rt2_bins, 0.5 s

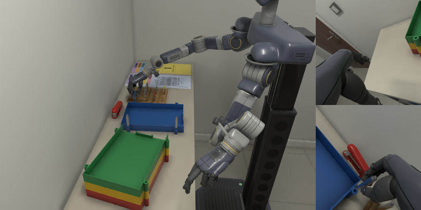R 669 -193 97, 16 8 -98, 90 41 18, 6, tips 16 36 124, 23 58 125, 6 56 125, -10 43 57, -22 42 51. L 304 600 222, 14 10 -99, -81 -56 -17, 96, tips 15 12 123, 24 -103 125, 6 -106 125, -10 -40 66, -21 -39 59. Base. Camera 383 1202 868, 9 -85 -52, -99 -10 0

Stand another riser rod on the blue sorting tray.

0 128 127 118 133 128 128 255 128 128 128 128 128 128 128 128 128 128 127 128 128 128 128 128 128 128 128 128 128 0 128 128 128 128 128 128 128 128 128 128 128 128 128 128 128 128 128 128
